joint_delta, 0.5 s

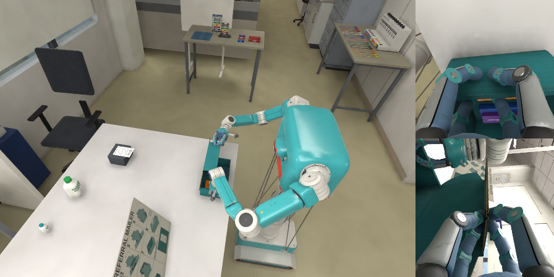R joints 27 31 -27 101 108 -42 -12, 474 -51 1114, 24 97 -3, 74 -16 65, 0, tips 0 -5 122, 11 0 121, 0 8 122, -6 0 122. L joints 56 42 -64 97 73 -80 -81, 441 152 938, -3 -16 -99, 79 60 -12, 13, tips 0 15 121, 13 0 122, 0 -12 122, -9 0 122. Torso joints 567. Base. Camera 415 871 2097, 9 -70 -71, -99 -14 2

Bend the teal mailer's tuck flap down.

R453423556454530438186500t499528475i470500476m498465468r537500461 L496502501501501506497487t501475483i463503467m505534469r533504470
